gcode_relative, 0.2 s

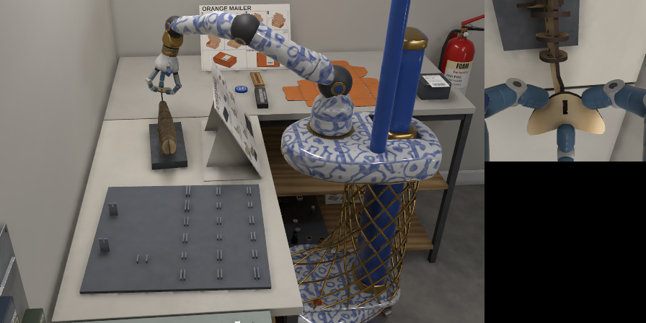R 639 -259 147, 26 1 -97, 87 -44 23, 35, tips 0 -25 132, 22 13 132, -22 14 132. Base. Camera 515 1655 1030, -8 -84 -53, -100 9 1

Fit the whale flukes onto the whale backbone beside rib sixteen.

G91 G1 X0.3 Y-0.2 Z-0.2 A-0.9 B7.5 C0.0 S19.8
